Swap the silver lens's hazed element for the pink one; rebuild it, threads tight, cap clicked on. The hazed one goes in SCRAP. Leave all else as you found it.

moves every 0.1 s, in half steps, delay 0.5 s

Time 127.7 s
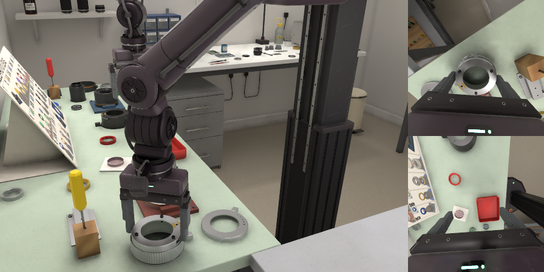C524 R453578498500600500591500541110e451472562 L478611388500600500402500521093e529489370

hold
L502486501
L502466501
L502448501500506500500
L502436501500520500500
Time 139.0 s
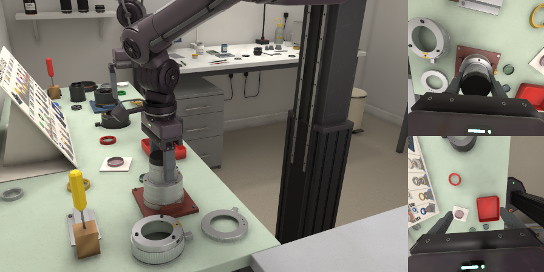C524 R453578498500600500591500541110e451472562 L477600426500600500441500581058e522496378

L500500500500384500500
L501500498500384500500
L501500498500384500500e512522507
L501500498500384500500
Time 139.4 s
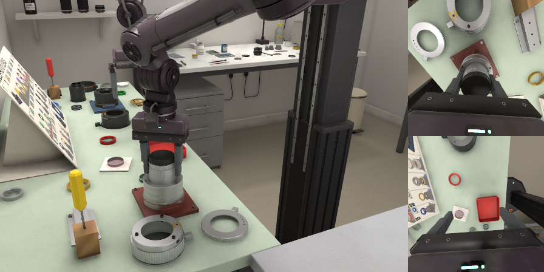C524 R453578498500600500591500541110e451472562 L478600426500600500400500504058e526501378

L501500498500384500500
L501500498500382500500e505514507
L501500498500390500500
L501500498500434500500
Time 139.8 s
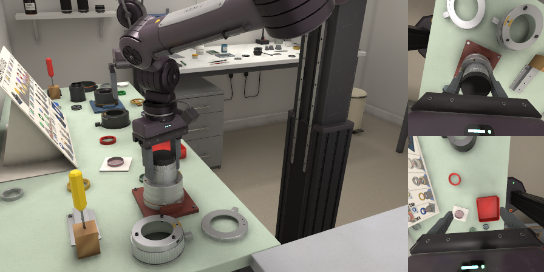C524 R453578498500600500591500541110e451472562 L478600426500600500434500425058e529507379

L501500498500478500500
hold
hold
L501500498500500500510
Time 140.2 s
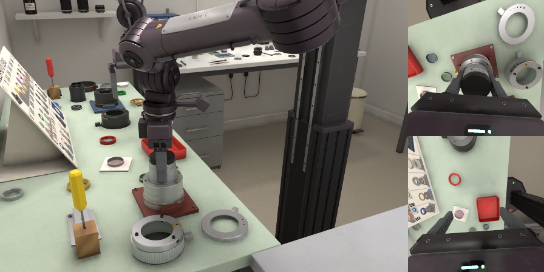C524 R453578498500600500591500541110e451472562 L478600426500600500518500402058e532511380

hold
hold
hold
hold
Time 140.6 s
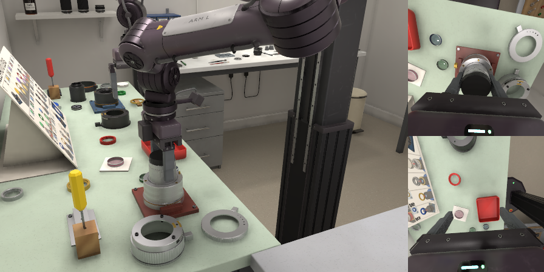C524 R453578498500600500591500541110e451472562 L478600426500600500546500411058e533512380

hold
L503498502500510500500
L502498501500550500500
L502498501500594500500
L503498500500614500500e481472492
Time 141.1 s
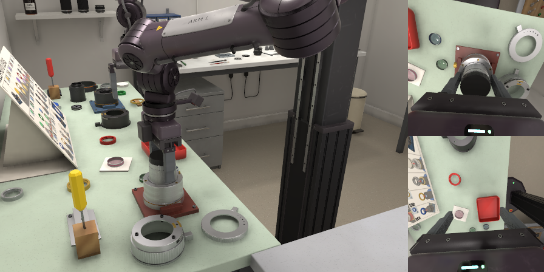C524 R453578498500600500591500541110e451472562 L477600426500600500547500411068e533512380

L503498500502616501500
L503498500500616500500
L503498500500616500500
L502498501500616500500e480472497
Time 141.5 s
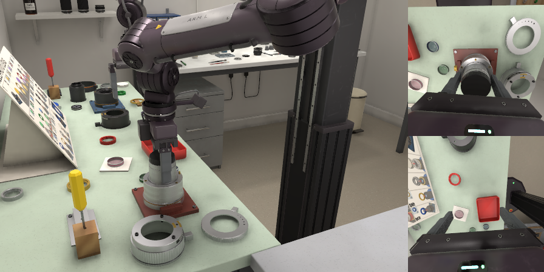C524 R453578498500600500591500541110e451472562 L477600426500600500521500402068e532511380

L503500500500618500500
L502500501500616500500
L502498501500616500500
L502498501502618501500e479468501
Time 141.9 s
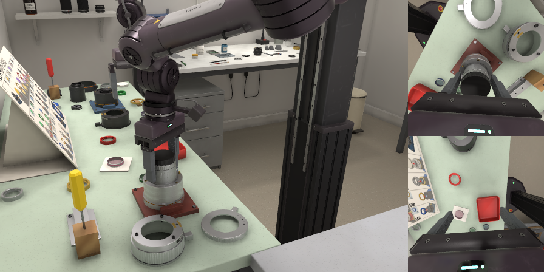C524 R453578498500600500591500541110e451472562 L477600426500600500437500422068e529506379

L503498500502616501500
L503498500499616502500
L503498500499616502500
L503498500500616500500e477468507
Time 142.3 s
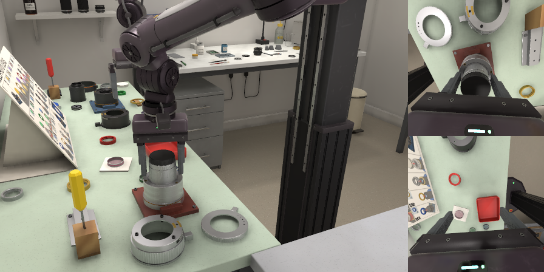C524 R453578498500600500591500541110e451472562 L477600426500600500400500501068e525500378

L502498501500616500500
L502498501500616500500
L503500500500616500500
L501500498500616500500e475466516
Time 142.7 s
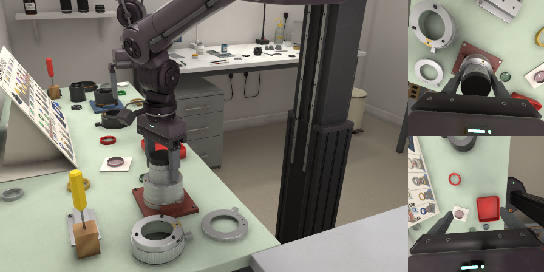C524 R453578498500600500591500541110e451472562 L477600426500600500438500579068e521494378

L503498500500608500472
L503498500500566500500e493490505
L503498500500522500500
hold
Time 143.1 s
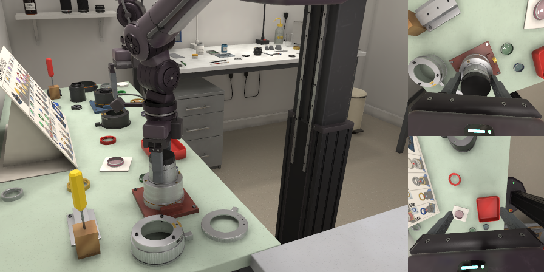C524 R453578498500600500591500541110e451472562 L477600426500600500523500597068e516487380

L503498500500500500500
hold
L501498498500492500500
L503498500500450500500
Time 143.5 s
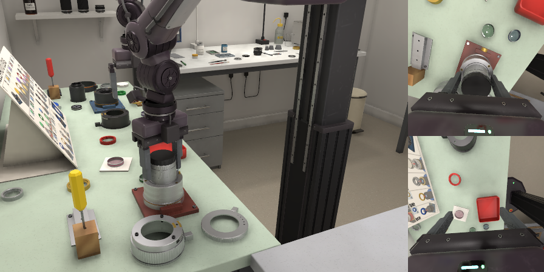C524 R453578498500600500591500541110e451471562 L477600426500600500576500565068e512481382

L503498500500406500500
L503498500500386500500
L503498500500384500500
L503498500500384500500e519530492
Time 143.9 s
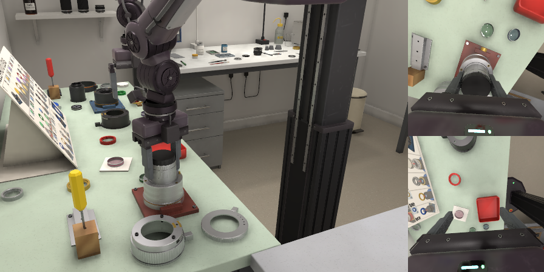C524 R453578498500600500591500541110e451471562 L477600426500600500576500565058e512481382

L503498500500384500500
L503498500500384500500
L503498500500384500500
L503498500500384500500e513522500
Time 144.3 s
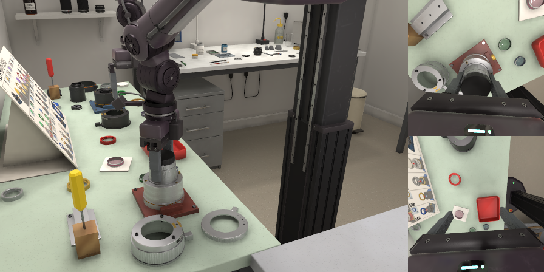C524 R453578498500600500591500541110e451471562 L477600426500600500515500599058e516487380

L503498500500384500500
L502498501500384500500
L502498501500382500500
L500498500500384500500
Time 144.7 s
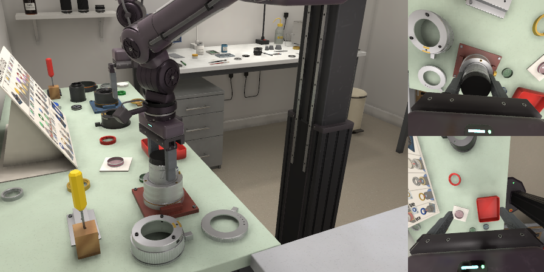C524 R453578498500600500591500541110e451472562 L477600426500600500432500574058e521494378

L500498500500384500500
L500498500500384500500e511522506
L500498500500384500500
L500498500500382500500
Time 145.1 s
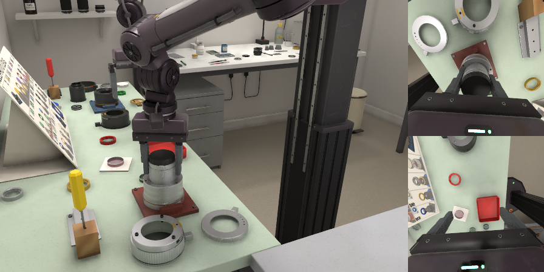C524 R453578498500600500591500541110e451472562 L478600426500600500400500493058e525500378

L500498500500382500500
L500498500500384500500e502506504
L501498498500392500500e496498502
L501498498500434500500
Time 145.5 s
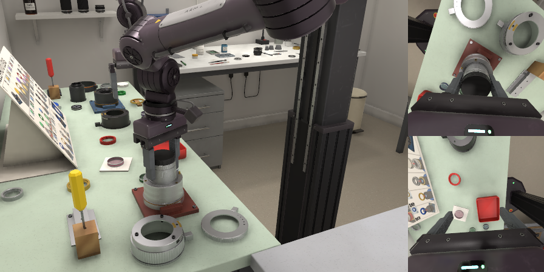C524 R453578498500600500591500541110e451472562 L478600426500600500443500418058e529506378

L501498498500476500500
hold
hold
L501498498500502500510
